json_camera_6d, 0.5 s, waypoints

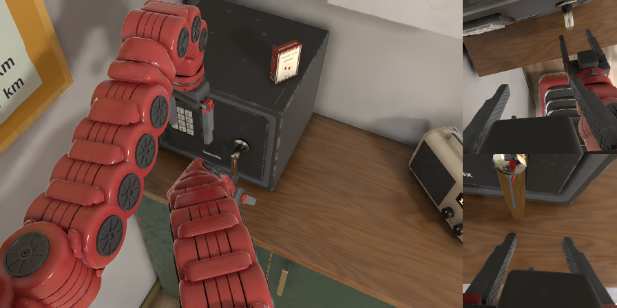R 18 102 1080, 30 18 94, 89 31 -34, 60. L -85 -53 919, -1 61 79, 82 45 -34, 80. Camera 975, 0 -61 -79
{"right": {"position": [0.018, 0.102, 1.080], "rotation": [0.357, -0.931, 0.070, 0.885, 0.313, -0.344], "gripper": 0.060}, "left": {"position": [-0.085, -0.053, 0.919], "rotation": [0.567, -0.651, 0.505, 0.824, 0.452, -0.342], "gripper": 0.080}}

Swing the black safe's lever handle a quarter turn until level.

{"right": {"position": [0.009, 0.052, 1.110], "rotation": [0.265, -0.956, -0.129, 0.934, 0.287, -0.214], "gripper": 0.020}, "left": {"position": [-0.084, -0.053, 0.918], "rotation": [0.566, -0.652, 0.504, 0.824, 0.452, -0.341], "gripper": 0.080}}
